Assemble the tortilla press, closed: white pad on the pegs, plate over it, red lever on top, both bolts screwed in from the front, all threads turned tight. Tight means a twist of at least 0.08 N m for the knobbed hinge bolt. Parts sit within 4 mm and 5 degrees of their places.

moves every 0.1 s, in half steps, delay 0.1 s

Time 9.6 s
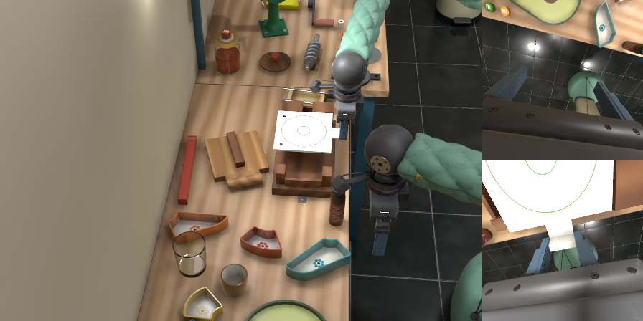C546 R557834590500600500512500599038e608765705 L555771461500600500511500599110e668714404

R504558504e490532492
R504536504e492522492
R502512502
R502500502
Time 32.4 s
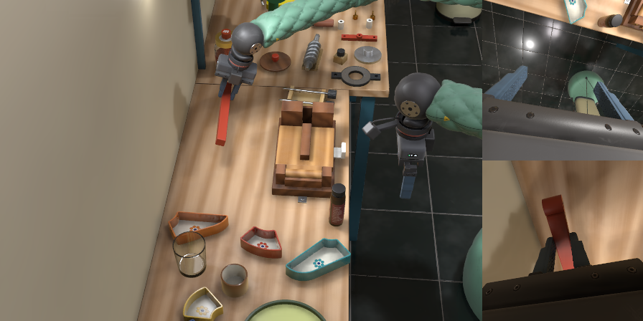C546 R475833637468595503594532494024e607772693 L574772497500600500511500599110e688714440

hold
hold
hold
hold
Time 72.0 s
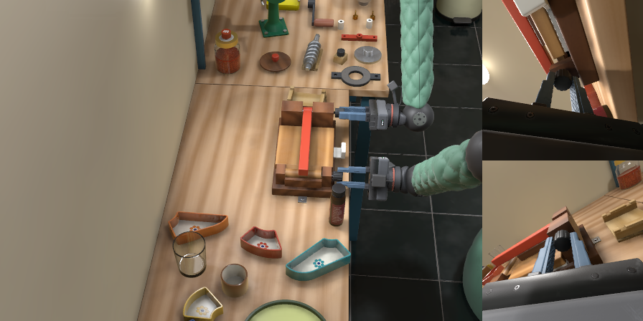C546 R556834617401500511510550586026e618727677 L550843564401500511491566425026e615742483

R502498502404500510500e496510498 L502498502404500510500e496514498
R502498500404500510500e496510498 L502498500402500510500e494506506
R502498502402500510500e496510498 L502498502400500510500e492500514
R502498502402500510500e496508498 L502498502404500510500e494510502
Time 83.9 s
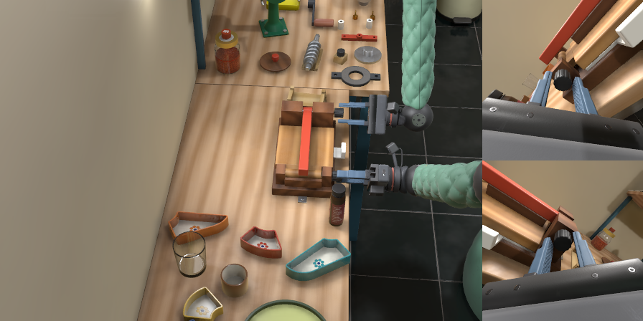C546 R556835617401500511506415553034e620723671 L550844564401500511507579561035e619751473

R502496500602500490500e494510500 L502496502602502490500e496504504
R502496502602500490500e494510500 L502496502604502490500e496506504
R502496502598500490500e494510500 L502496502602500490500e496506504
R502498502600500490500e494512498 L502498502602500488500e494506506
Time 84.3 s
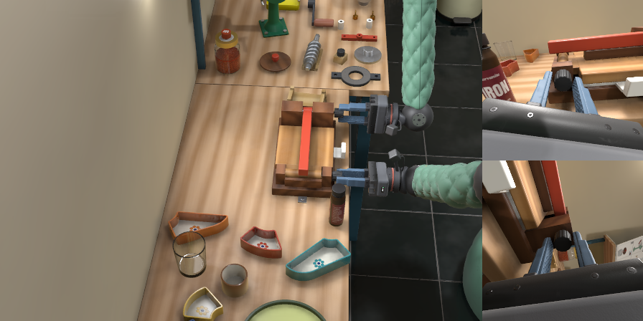C546 R556834617401500511498402480034e620723671 L550843564401500511511513599035e619751473

R502498502596500490489e494512498 L502498502598500490489e496506504
R502496502566500494500e494512498 L502496500568500494500e496506504
Re492516508 L502496500526500498500
R502496502470500504500e484534540 L502496500468500504500e496504504
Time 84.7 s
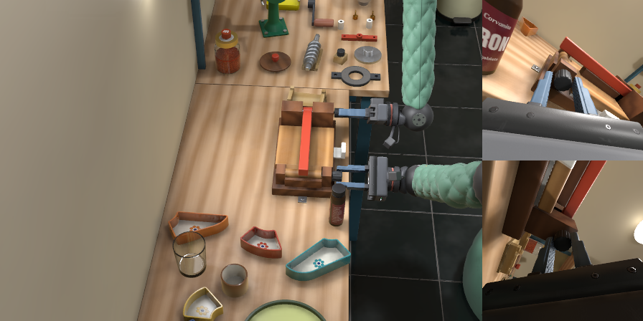C546 R556834617401500511492429430026e620723671 L550843564401500511510455589026e619751473

R502496502424500508500e484536542 L502496500420500508500e486480530
R502496502402500510497e490524520 L502496502400500510496
R502496504402502510500e494514500 L502496502400500510500e478462556
R502496502402502510497e496510496 L502496500398500510500e488490524
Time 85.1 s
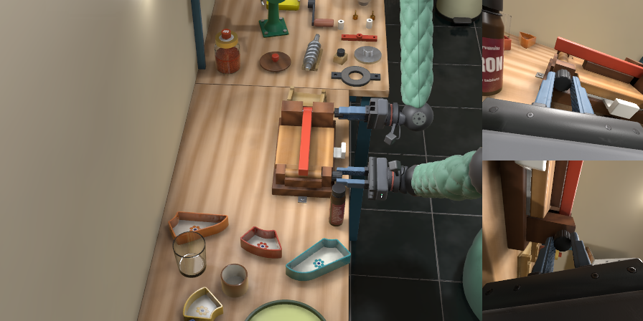C546 R556834617401500511497403477026e618727677 L550843564401500511511510599026e616743482

R502498500406500510500e496510496 L502496498402500510500e492500512
R502498500402500510500e496510498 L502496500400498510500e494508504
R502498502404500510500e496510498 L502496500402498510500e496512498
R502498502406500510500e496510498 L502496500402500510500e494506506
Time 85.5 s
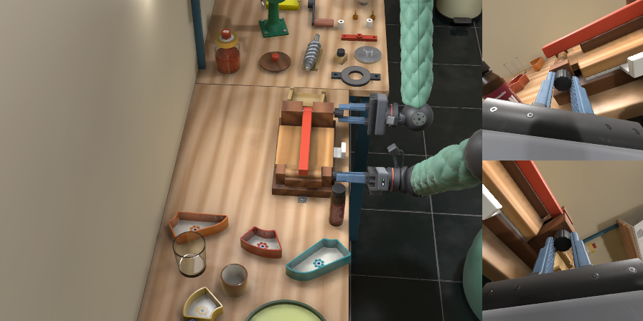C546 R556834617401500511505412547026e618727677 L549843564401500511508574566026e616743482

R502498502406500510500e494510500 L502496500400500510500e492500514
R502498502402500510500e494510500 L502496500400500512500e496510502
R502498502406500510500e496508498 L502496500404500510500e496514498
R502498502406500510500e496508498 L502496500402498510500e494506506
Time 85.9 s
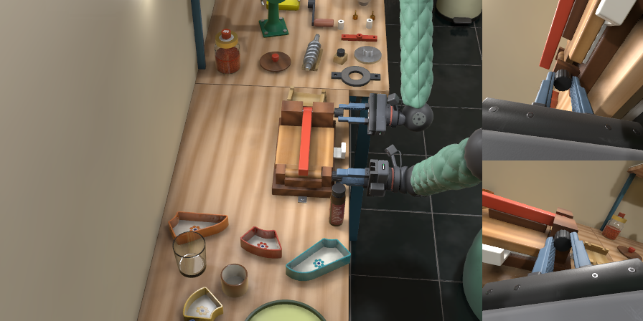C546 R556834617401500511510458590026e618727677 L549843564401500512501600507026e616742483

R502498502402500510500e496508500 L502496500400498512500e496512500
R502498502404500510500e496510500 L502496500402500510500e496512498
R502498502404500510500e496508500 L502496500402500510500e494506506
R502498502406500508500e496508498 L502496500404498512500e490502514
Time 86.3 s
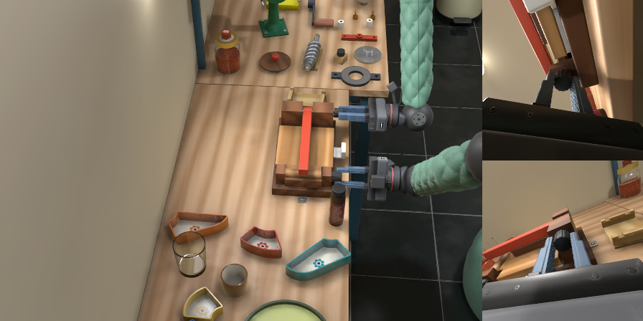C546 R556834617401500511510536593026e618727677 L549843564401500512492573432026e616742483

R502498502404500510500e496508498 L502496500402498512500e494510504
R502498502404500510500e494510500 L502496500402500510500e496512500
R502498500404500510500e496510500 L502496500402500510500e494506506
R502498502406500510500e496510498 L502496500404498512500e492504510
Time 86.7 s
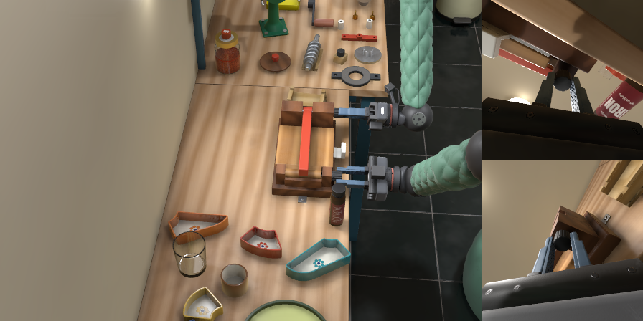C546 R556834617401500511505589545026e618727677 L549843564401500512488507401026e615742483

R502498502406500510500e496508498 L502496500404500512500e494510502
R502498502402500510500e494510498 L502496500400500512500e494508504
R502498500404500510500e496510500 L502496500402498512500e492510502
R502498502404500510500e496510500 L502496500402500510500e496512500
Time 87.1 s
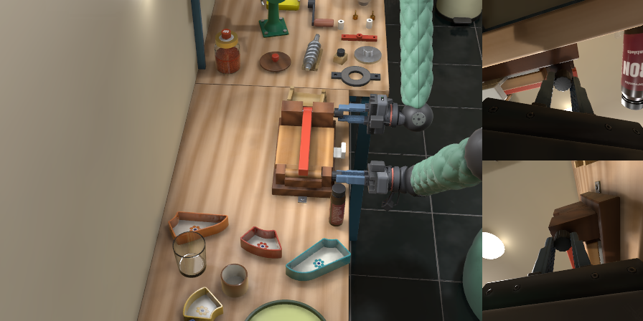C546 R556834617401500511497597476026e618727677 L549843564401500512491438422026e615742484

R502496502404500510500e496508498 L502496500400500510500e496508504
R502496500404500510500e496508498 L502496500402500512500e496514498
R502496502404500510500e496510498 L502496500402500512500e496514498
R502496500404500510500e496510498 L502496500402500512500e490498518
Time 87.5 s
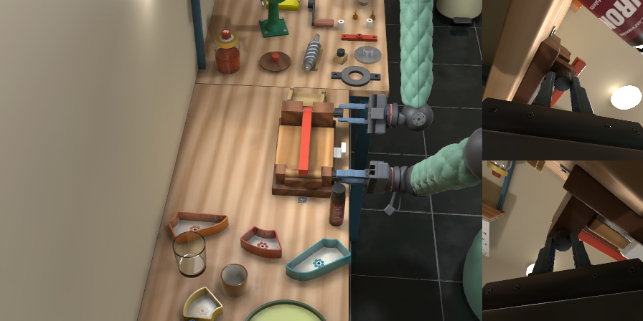C546 R556834617401500511491556418026e618727677 L549843564401500512498401484026e616742483

R502496502402500510500e496510498 L502496500402500512500e482480544
R502496502402500510508e496510498 L502496502402500512510e486486536
R502496502426500508500e496510498 L502496502422500508508e490500516
R502496502462500504500e496510498 L502496500460500504500e494510504
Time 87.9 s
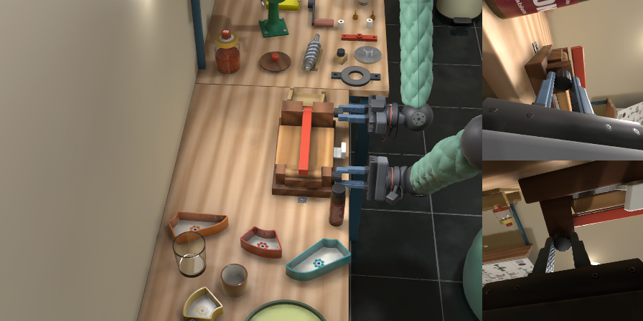C546 R556834617401500511489488401032e618727677 L549843564401500512506416554026e614738488

R502498500484500502500 L502496500484500504500
hold
hold
R502496504
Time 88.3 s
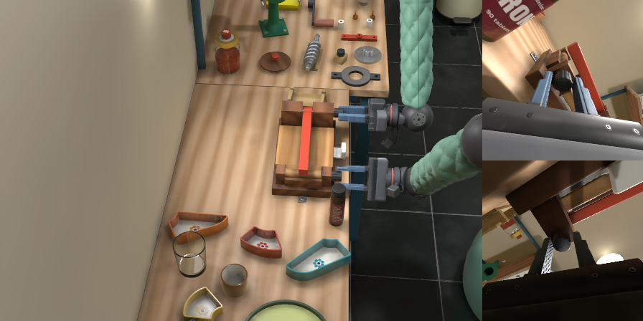C546 R556835617401500511489476403034e618727677 L549843564401500511508423564034e614738489

hold
hold
hold
hold
R502498502542500496500e500496474 L502498502542500494500e510548450
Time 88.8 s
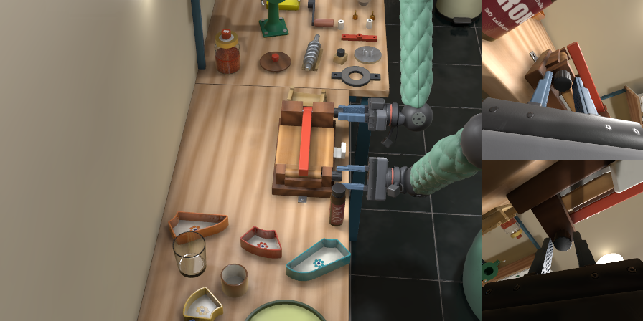C546 R555834617401500511489477403034e618727677 L549843564401499511508423563034e614738489

R502498502584500492500e506482450 L502498502586500490500
R502496496600500490500e504490462 L502498496602500490500e524580418
R502494498600500490500e498504490 L502496498602500490500e508540468
R502498508598500488500e494510502 L502494506602500490500e500514498
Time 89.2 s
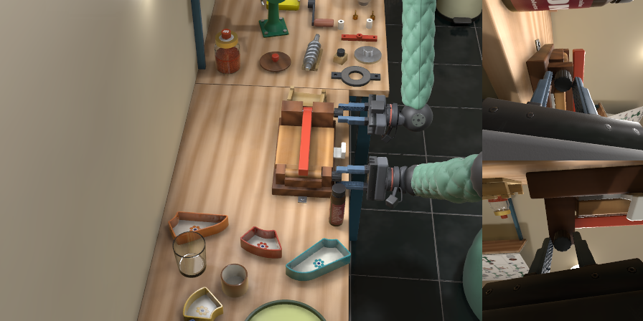C546 R555834616401500511490536407034e620723671 L549844563401500511501400508034e618751473

R502498508598500490500e494510500 L502496506600500490500e496508502
R502498502600500490500e494512498 L502498502600502490500e496508502
R502496498602500490500e494512498 L502498498604500490500e496506502
R502496498598500490500e494510498 L502496498602500490500e496508504
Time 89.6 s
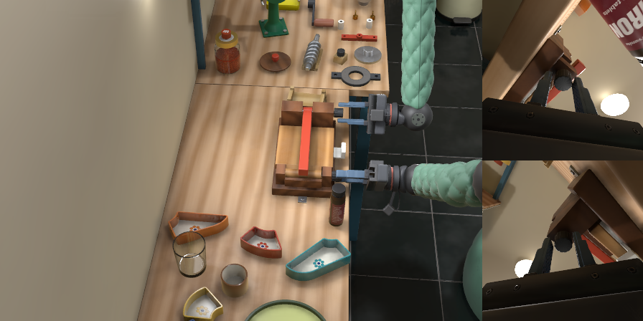C546 R555834617401500511495590458034e620723671 L549844564401500512493423437034e619751473

R502498502600500490500e494510500 L504496500604500490500e496506506
R504498504600500490500e494510500 L504496502600500490500e496506506
R504498504602500490500e494510500 L502496504602500490500e494506506
R502496502602500490500e494510500 L502496502604500490500e494506506
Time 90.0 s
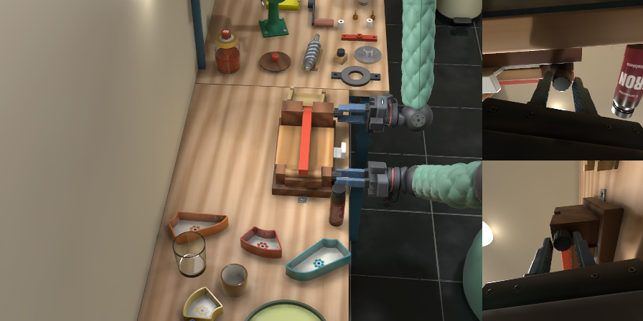C546 R556834617401500511503595532034e620723671 L549843564401500511489490401034e619751473

R502496500600500490500e494510500 L502498502602500490500e494506506
R502496500598500490500e496510500 L502498502600500490500e494506502
R502498502598500490500e496510500 L502496502600500490500e494506502
R502498502602500488500e494510500 L502496500604500490500e496506504
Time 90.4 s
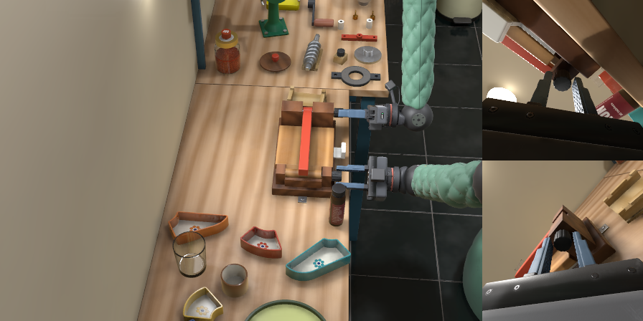C546 R556834617401500511509555583034e620723671 L549844564401500511490555417034e619751473

R502496502602500490500e494510500 L502496502604500490500e496504506
R502496502600500490500e494512498 L502498502600500490500e496504506
R502498502600500490500e494512498 L502498502602502490500e496504504
R502496500600500490500e494512498 L502496502602502490500e496504504
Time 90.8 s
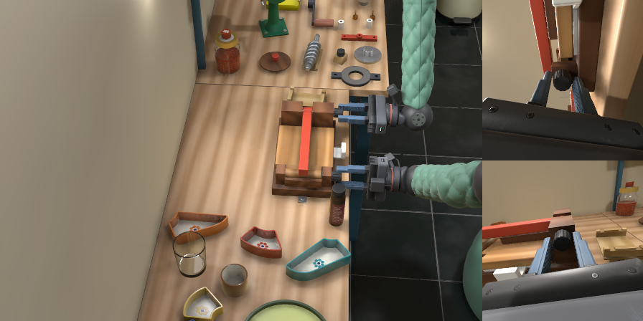C546 R555834617401500511510472596034e620723671 L549844564401500511498599488034e619751473

R502496500602500490500e494512498 L502496502604500488500e496506504
R502498502602500490500e494512498 L502496502604500488500e496506504
R502498502600500490500e494512500 L502496500602500490500e496506504
R502498502600500490500e494512500 L502496500600500490500e496506504
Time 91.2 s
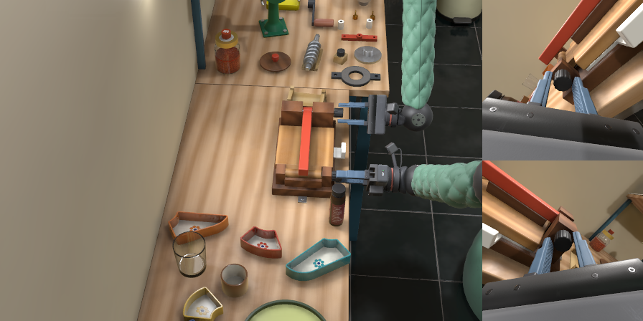C546 R555835617401500511505414550034e620723671 L549843564401500511507579561034e619751473

R502496502602500490500e494510498 L502496502604500488500e494506504
R504496502600500490500e494510498 L502496502602500490500e494504504
R504496502602500490500e494512498 L502498502604500490500e494506506
R502498502600500490500e494514500 L502498502602500490500e496506504
